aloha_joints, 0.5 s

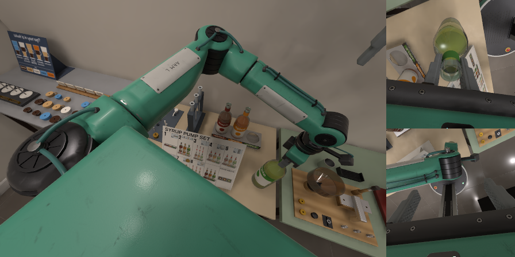R joints 136 33 -102 100 -50 97 -115, 486 -128 710, 0 0 -100, 0 -100 0, 110. L joints 95 0 -106 94 95 -74 -12, 480 -127 333, -1 -1 -100, -97 24 1, 29. Torso joints 773. Base. Head 35 54. Camera 116 39 833, 47 34 -81, 57 -82 0
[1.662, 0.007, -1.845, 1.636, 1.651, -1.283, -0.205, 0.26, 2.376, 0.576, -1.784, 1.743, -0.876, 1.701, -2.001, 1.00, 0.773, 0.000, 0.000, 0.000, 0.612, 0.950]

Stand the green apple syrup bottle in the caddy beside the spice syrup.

[1.665, 0.085, -1.862, 1.471, 1.693, -1.295, 0.075, 0.00, 2.379, 0.577, -1.782, 1.743, -0.873, 1.704, -2.000, 1.00, 0.771, 0.000, 0.000, 0.000, 0.612, 0.949]
